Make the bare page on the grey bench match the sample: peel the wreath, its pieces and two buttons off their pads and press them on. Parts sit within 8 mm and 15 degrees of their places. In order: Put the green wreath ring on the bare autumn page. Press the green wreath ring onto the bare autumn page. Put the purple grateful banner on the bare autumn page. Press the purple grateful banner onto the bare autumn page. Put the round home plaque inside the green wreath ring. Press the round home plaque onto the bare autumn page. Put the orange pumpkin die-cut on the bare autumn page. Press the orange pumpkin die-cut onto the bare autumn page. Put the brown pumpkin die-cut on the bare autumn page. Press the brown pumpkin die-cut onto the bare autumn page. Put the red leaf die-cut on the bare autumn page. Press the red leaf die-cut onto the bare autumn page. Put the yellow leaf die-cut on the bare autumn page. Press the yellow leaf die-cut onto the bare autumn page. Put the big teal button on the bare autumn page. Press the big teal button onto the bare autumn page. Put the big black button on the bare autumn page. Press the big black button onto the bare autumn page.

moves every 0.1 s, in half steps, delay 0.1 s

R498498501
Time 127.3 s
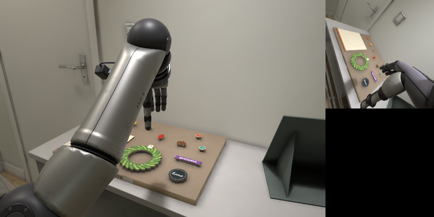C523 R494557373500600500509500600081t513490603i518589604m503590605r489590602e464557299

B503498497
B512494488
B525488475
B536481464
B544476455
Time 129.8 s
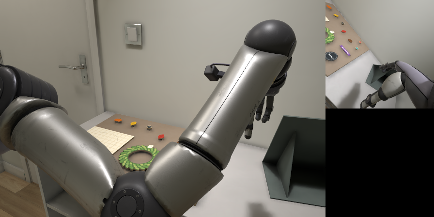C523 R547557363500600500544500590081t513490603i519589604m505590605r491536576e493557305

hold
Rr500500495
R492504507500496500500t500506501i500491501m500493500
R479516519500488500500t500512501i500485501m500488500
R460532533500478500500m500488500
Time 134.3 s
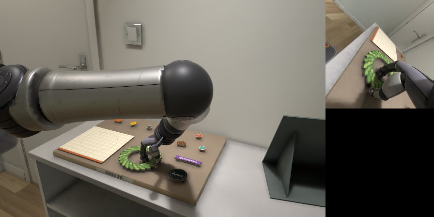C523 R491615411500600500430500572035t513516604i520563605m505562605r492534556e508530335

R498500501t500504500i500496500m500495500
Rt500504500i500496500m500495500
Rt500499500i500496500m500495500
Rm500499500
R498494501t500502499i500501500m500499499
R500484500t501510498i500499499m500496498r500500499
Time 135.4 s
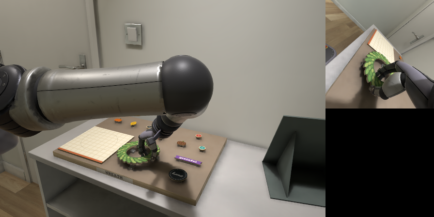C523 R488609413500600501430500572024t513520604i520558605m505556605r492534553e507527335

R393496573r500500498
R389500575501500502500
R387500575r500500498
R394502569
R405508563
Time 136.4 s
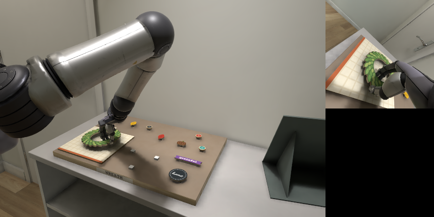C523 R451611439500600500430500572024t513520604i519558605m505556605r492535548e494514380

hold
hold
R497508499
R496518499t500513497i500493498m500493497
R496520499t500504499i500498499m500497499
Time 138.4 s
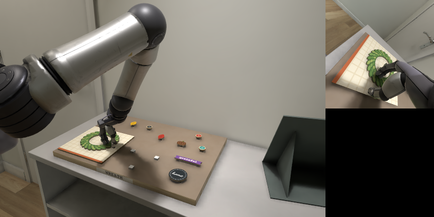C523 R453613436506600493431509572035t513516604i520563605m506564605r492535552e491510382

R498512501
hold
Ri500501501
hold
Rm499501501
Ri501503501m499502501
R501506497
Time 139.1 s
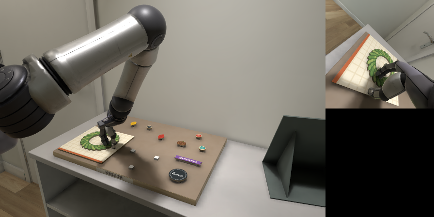C523 R453613436506600494431509572034t513515604i520561605m505562605r492534555e491510383

R501492497m500502501
R503478497497502499500t500504501i500499501m500498501
R517464495499510498500t500506499i500497499m500497499
R536460489502518499500t501516497i499491498m500491497r500500498
R561472481502530499500t500501500i500498500m500499500r500500501
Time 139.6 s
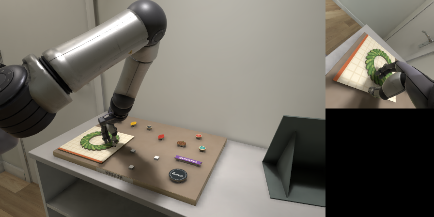C523 R455610435506600493433510574029t513519604i520561605m505561605r492534555e491508381

R578486475502538499500t501507499i500496500m500496500r500500499
R588496472502542499500t499493502i500502501m500502502r500500501
R592498471504544501500m500501500
R592498473504544501500
R594498473504544501500
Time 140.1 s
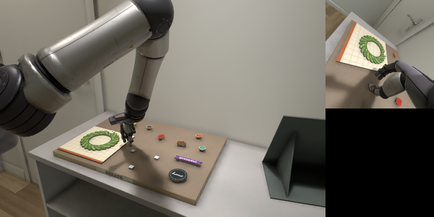C523 R473607430504600494457507590026t512520605i520559605m505559605r492534555e494503370

R592500473504544499500i500501500
R592500471504544499500
R592500471504544499500
R594500471504544499500
R594500473504544499500
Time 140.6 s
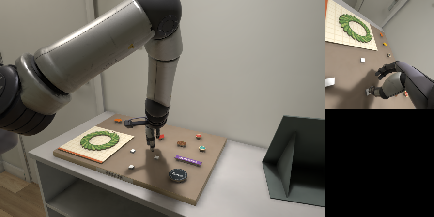C523 R493607424502600496488504599028t512519605i520560605m505559605r492534555e497502360

R592500473502544499500
R592498473502544499500
R592498471504544501500
R592500471504544501500
R590500472504544499500
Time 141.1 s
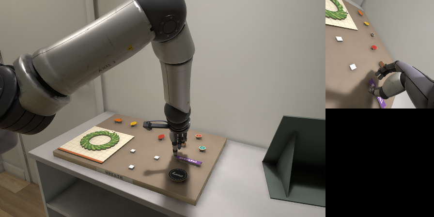C523 R513607418500600498521502598028t512519605i520560605m505559605r492534555e498502355

R579500477502538499500
R564498482502530499500
R538498488502520499500
hold
R504498499
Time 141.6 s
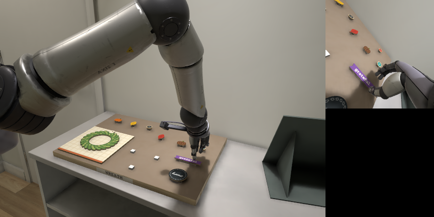C523 R528607414499600500544500590028t512519605i520560605m505559605r492534555e499504353

hold
hold
hold
R494518502
R490534503499498498500
R491542505
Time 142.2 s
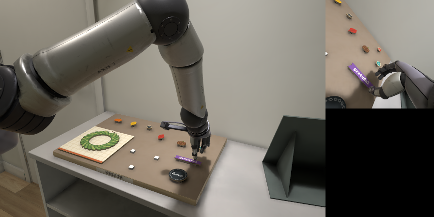C523 R528608414500600500544500590028t512519605i520560605m505559605r492534555e499504353

R493538504t501506500i500496500m500496500
R494526502t501507500i500495500
R496514501i500495500m500496501
Rt500506500i500495500m500496501
R498500501t500501500i500495500m500495500
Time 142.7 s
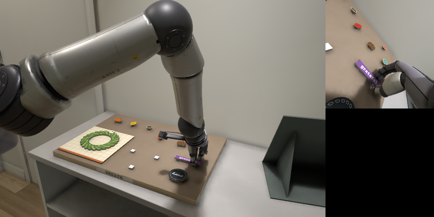C523 R527615414500600500544500590019t513524605i520555605m505556605r492534555e501509357

Ri500495500m500494500
Rt500500499i500494500m500494499
Ri500499500m500494500
Rt500507498i500498499m500499499
R497494499t501512497i499497498m500498498r500500498
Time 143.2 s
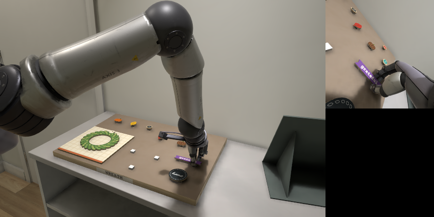C523 R527616414500600500544500590014t513524605i520550606m505550606r492534555e501509357

R497482499t501514496i499495498m500497497
R486468502t501512497r500500497
R466456504
R433458508m500495498r500500498
R400472515r500500498
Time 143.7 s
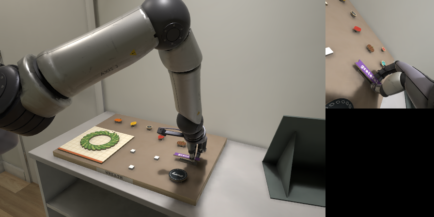C523 R525612415500600500544500590012t513527604i520551605m505551605r492534552e499505357

R375488516498500501500
R363496518t501510497r500500498
R361498518
R361500516r500501498
R361500516
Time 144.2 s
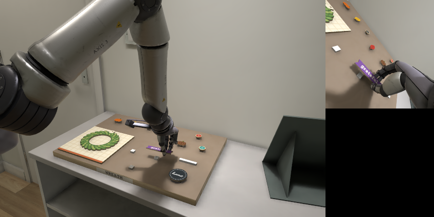C523 R500608418500600500544500590012t513527604i520551605m505551605r492534550e487495371

R361500516
R359500517r500501498
R359498517
R361498516
R361498516
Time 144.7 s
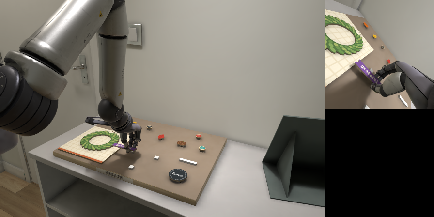C523 R470608422500600500544500590012t513527604i520551605m505551605r492535547e468491388

R366504515
R374508514501500502500e412512534
R395514512e453522530
R417520509e486532528
R445518507e503530522
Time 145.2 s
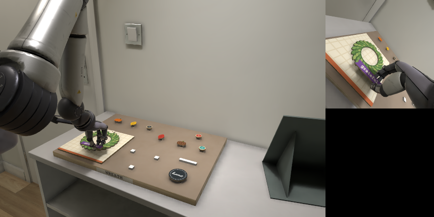C523 R443609426500600500544500590012t513527604i520551605m505551605r492535547e447493398

R470512503e507520515
hold
hold
hold
hold
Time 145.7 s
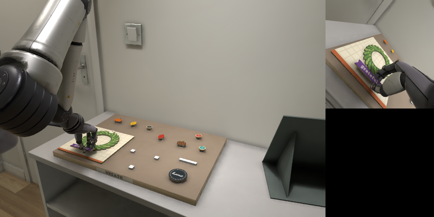C523 R436612427500600500544500590012t513527604i520551605m505551605r492535547e447497401

hold
hold
R502500499
hold
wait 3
R499510503
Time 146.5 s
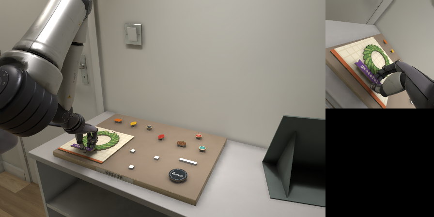C523 R436612427500600500544500590012t513527604i520551605m505551605r492535547e447497401

R499518503t501508498i499495498m500496498r500501500e512524513
R501520502t500503500i500498500m500499500r500501500e513524515
R500512500t500499500i500501500m500501500r500499500e509516510
R500506500t500498500i500503500m500502500r500499500e504508505
Rt500497500i500504500m500504500e501504502
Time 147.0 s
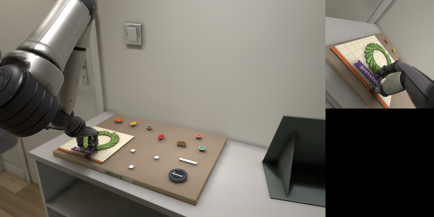C523 R436615427500600500544500590014t513525605i520551606m506552605r492536547e449500403

Rt500497500
Rt500497500
Rt500497500i500502500
R498500501499500498500t500497500m500501500
Ri500502500
Rt501498500i500502500m500501500
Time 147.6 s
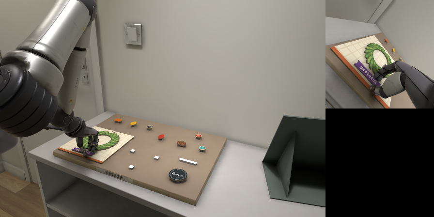C523 R436615427500600500544500590020t512522604i520555605m506555605r492535547e449500403

hold
R499496498
R499488498
R489482497495500504500t500501500i500501500r500500502
R470484493485500507500r500499504
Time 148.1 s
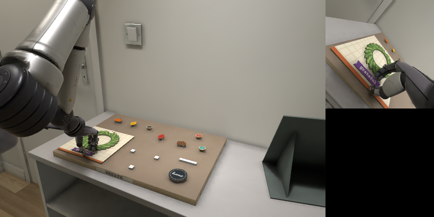C523 R436614427500600499544500590023t513520604i520556605m506556605r492535547e449500403

R463492489482500510500t499502500i500499500r500500506
R472502492487500506500i500499500r500499505
R486510496r500499505
R497514499
R500512500r500500502
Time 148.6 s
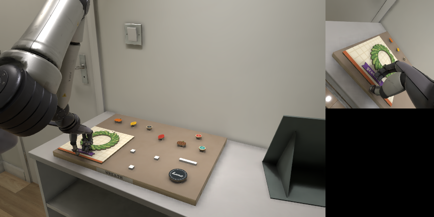C523 R431613425496600491544510589021t512522604i520556605m506556605r492534554e446497401

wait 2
Ri500502501m500502501
R499508496
Ri501503501
R499506496m500503501
R499492496i501504501
R503476497t500496500i501508501m499507501
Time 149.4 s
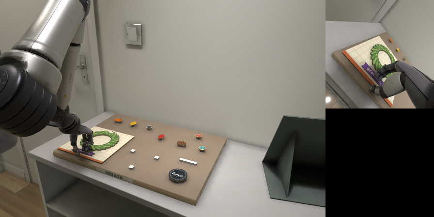C523 R431614425496600492544509590020t512522604i520555605m505556605r492534555e446498402

R525464500t500488500i500517500m499516500
R554460504t500480500i499520499m500520499
R586472507502500499500t500480500i499517499m500518499
R609486508504500499500
R623496503i500504500m500504500
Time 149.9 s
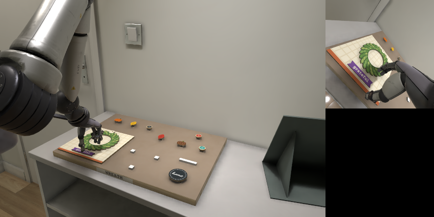C523 R441607426496600492544509590062t512503605i520578605m505577605r492534555e451491396

R627498498503500497500
R626500486503500497500e600506446
R624498476503500497500
R620500462504500499500
R617498453505500496500
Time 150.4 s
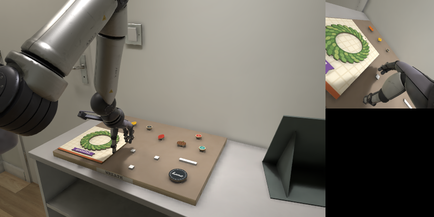C523 R468607424497600494544506590068t512499605i520580605m505580605r492534555e472492386

R612500444
R610500436503502497500
R606500431504502499500
R603498428503500497500
R601498428503500497500
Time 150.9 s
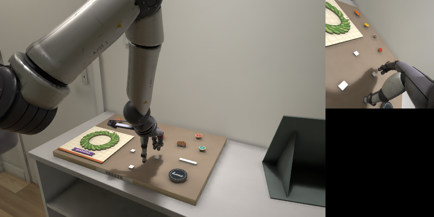C523 R493607411498600498544503590068t512499605i520580605m505580605r492534555e489494365

R596500430503500497500
R580500441
R563500453
R537500472
hold
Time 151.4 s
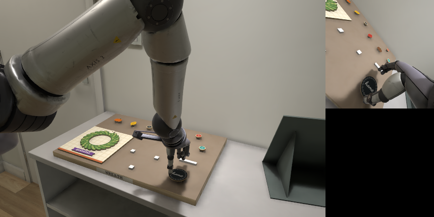C523 R512607398500600500544500590068t512499605i520580605m505580605r492534555e496498343

hold
hold
hold
R497516503502500499500
R497534505
R497542505
